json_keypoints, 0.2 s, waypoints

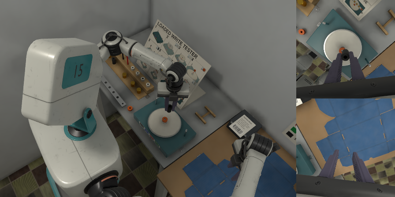R 497 -349 1040, 1 1 -100, -43 -90 -1, 40. L 473 36 1000, 0 0 -100, 83 -56 -1, 20. Base. Camera 41 -422 1997, 31 46 -83, 85 -53 2
{"right": {"points": [496.5, -349.6, 1160.2, 510.1, -321.9, 1040.5, 484.1, -375.7, 1040.0]}, "left": {"points": [473.2, 35.2, 1120.1, 489.3, 24.4, 1000.0, 455.9, 47.0, 1000.2]}, "base": [0.0, 0.0, 0.000]}

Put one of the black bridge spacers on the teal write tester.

{"right": {"points": [496.4, -349.8, 1160.2, 509.9, -322.0, 1040.4, 484.0, -375.8, 1039.9]}, "left": {"points": [483.6, -16.1, 1126.1, 499.1, -24.8, 1006.1, 468.8, -7.2, 1006.0]}}
